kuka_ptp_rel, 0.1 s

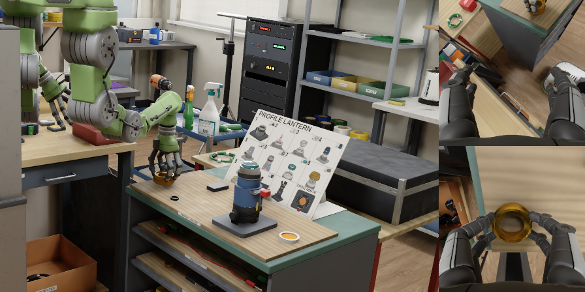R joints -26 7 43 49 138 122 -107, 510 16 47, 0 0 -100, 2 -100 0, 53, tips 18 -34 146, 18 35 146, -18 35 146, -18 -34 146. L joints 62 -47 73 90 109 -154 58, 340 349 200, 52 -37 -77, -76 -62 -22, 126, tips 18 74 147, 18 -74 147, -18 -74 147, -18 74 147. Torso joints 833. Base. Camera -702 -1548 744, 66 70 -28, 74 -66 8

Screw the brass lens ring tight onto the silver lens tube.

R: PTP_REL {A1 0.90, A2 0.49, A3 2.09, A4 -0.83, A5 -1.88, A6 3.04, A7 -1.93}
R: GRIP(37.7)
R: SET_thumb({thumb_x 0.1, thumb_y 1.1, thumb_z -0.1})
R: SET_index({index_x 0.0, index_y -1.5, index_z -0.5})
R: SET_middle({middle_x 0.0, middle_y -1.5, middle_z -0.5})
R: SET_ring({ring_x 0.0, ring_y 1.5, ring_z -0.5})
